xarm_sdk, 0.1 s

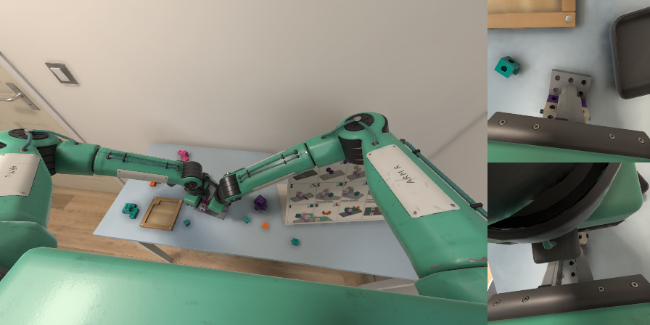R 444 176 826, 11 47 -88, 98 -22 1, 19. L 455 223 802, 1 1 -100, 98 -21 0, 0. Base. Head 6 50. Camera 132 10 1486, 64 7 -77, 11 -99 0
right.set_servo_cartesian([443.9, 175.7, 826.0, 179.5, -28.9, 77.7])
right.set_gripper_position(149)
left.set_servo_cartesian([454.6, 223.5, 802.0, 179.8, -0.8, 77.8])
left.set_gripper_position(0)
base.move(0.0, 0.0, 0.0)
head.move(6.3, 50.0)

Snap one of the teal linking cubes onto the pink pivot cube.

right.set_servo_cartesian([443.8, 178.4, 826.0, 179.7, -29.3, 77.6])
right.set_gripper_position(72)
left.set_servo_cartesian([453.8, 221.8, 801.0, 179.8, -0.7, 77.8])
left.set_gripper_position(4)
